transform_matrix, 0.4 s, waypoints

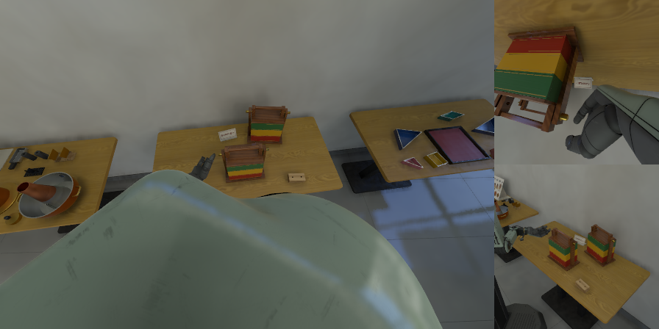R 265 461 997, 86 6 51, 43 48 -77, 15, tips 19 32 149, 20 80 150, 8 53 89, -13 48 80. Head 43 63. Camera 77 43 1728, 34 31 -89, 68 -73 0
matrix: 0.296 0.425 0.855 0.265 -0.875 0.481 0.064 0.461 -0.384 -0.767 0.514 0.997; gripper: 0.015; thumb: 0.019 0.032 0.149; index: 0.020 0.080 0.150; middle: 0.008 0.053 0.089; ring: -0.013 0.048 0.080
head: 0.749 1.091

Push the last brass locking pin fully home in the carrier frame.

matrix: 0.296 0.425 0.856 0.208 -0.874 0.481 0.063 0.482 -0.385 -0.767 0.514 1.017; gripper: 0.038; thumb: 0.019 0.016 0.149; index: 0.020 0.097 0.150
